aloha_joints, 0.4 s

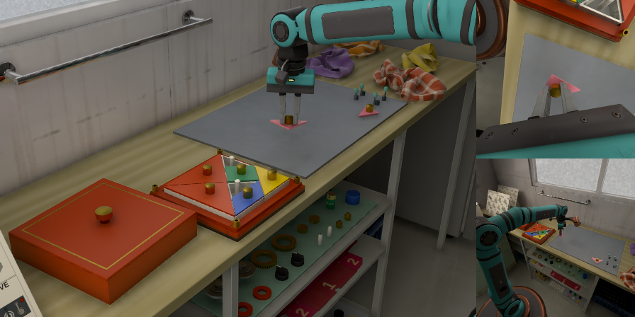R joints 9 2 103 0 75 52, 659 -99 908, 0 0 -100, 88 48 0, 20. Base. Camera -25 1103 1507, 51 -73 -46, -82 -57 1
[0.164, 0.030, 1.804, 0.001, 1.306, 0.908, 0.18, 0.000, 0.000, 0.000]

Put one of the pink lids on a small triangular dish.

[-0.001, 0.067, 1.761, 0.002, 1.310, 1.425, 0.00, 0.000, 0.000, 0.000]
